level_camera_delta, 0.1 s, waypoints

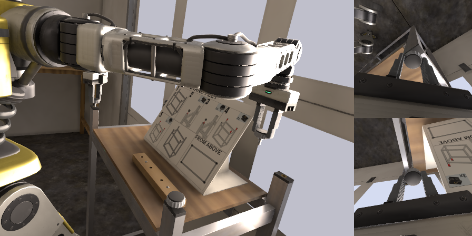R 264 199 617, -1 100 0, -57 -1 82, 37. L -321 297 1042, 0 100 0, 31 0 95, 37. Base. Camera 421, 4 30 95, 99 -14 0

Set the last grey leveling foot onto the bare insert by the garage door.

R560540510499496499463 L500500500500500500463 B500500500
